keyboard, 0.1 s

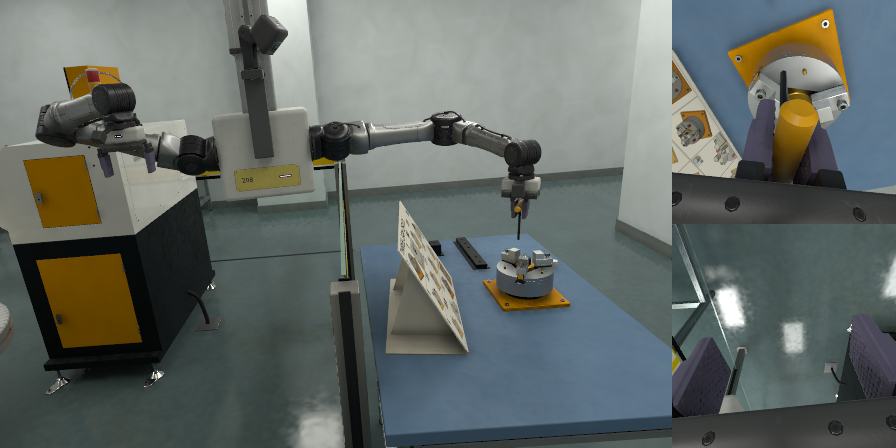R -538 165 1126, 0 100 0, -99 0 -11, 94. L 499 406 1250, -1 100 -1, 85 1 -53, 17. Base. Camera 628, -3 30 95, 100 9 0

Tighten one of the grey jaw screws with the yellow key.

L> d11 r4 s17 q8 x17
